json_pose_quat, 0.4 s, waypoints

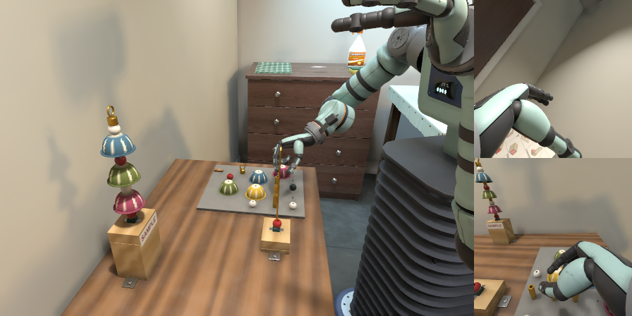R 468 -75 97, 41 62 -67, 84 -55 0, 8, tips 13 25 104, 13 54 105, 5 37 62. L 546 314 475, 94 -35 1, -33 -88 -34, 81, tips 13 10 103, 18 -89 104, 3 -90 105. Base. Camera 690 601 483, -13 -88 -45, -99 16 -1
{"right": {"position": [0.468, -0.075, 0.097], "rotation": [0.193, -0.804, -0.434, -0.358], "gripper": 0.008, "thumb": [0.013, 0.025, 0.104], "index": [0.013, 0.054, 0.105], "middle": [0.005, 0.037, 0.062]}, "left": {"position": [0.546, 0.314, 0.475], "rotation": [0.004, 0.661, -0.245, 0.709], "gripper": 0.081, "thumb": [0.013, 0.010, 0.103], "index": [0.018, -0.089, 0.104], "middle": [0.003, -0.090, 0.105]}, "base": [0.000, 0.000, 0.000]}

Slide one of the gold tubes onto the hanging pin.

{"right": {"position": [0.446, -0.153, 0.092], "rotation": [0.192, -0.804, -0.434, -0.358], "gripper": 0.010, "thumb": [0.013, 0.023, 0.105], "index": [0.013, 0.056, 0.106], "middle": [0.005, 0.036, 0.063]}, "left": {"position": [0.545, 0.314, 0.476], "middle": [0.003, -0.089, 0.105]}}
